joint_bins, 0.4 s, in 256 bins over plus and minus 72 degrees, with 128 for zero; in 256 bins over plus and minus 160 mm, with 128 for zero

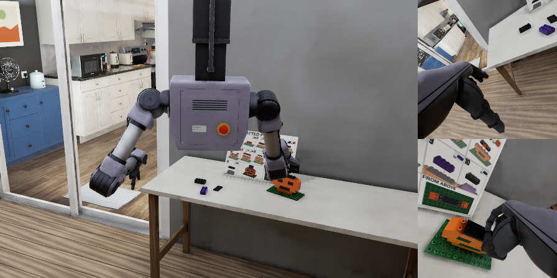R joints 15 14 75 -15 -66 52, 542 -464 108, 0 -1 -100, 65 -76 0, 0, tips 16 37 106, 22 53 107, 5 44 75, -11 40 67, -27 38 59. L joints -31 29 129 12 -59 21, 331 349 148, 0 0 -100, -100 0 0, 96, tips 15 12 123, 26 -105 124, 5 -106 125, -16 -106 122, -40 -102 103. Torso joints 529. Base. Camera -1423 39 929, 95 -3 -30, -2 -100 2

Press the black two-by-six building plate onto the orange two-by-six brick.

127 128 126 128 129 128 0 129 133 126 128 121 125 128 128 126 128 128 126 128 128 127 127 129 128 128 129 129 255 128 128 128 128 128 128 128 128 128 128 128 128 128 128 128 128 128 128 128
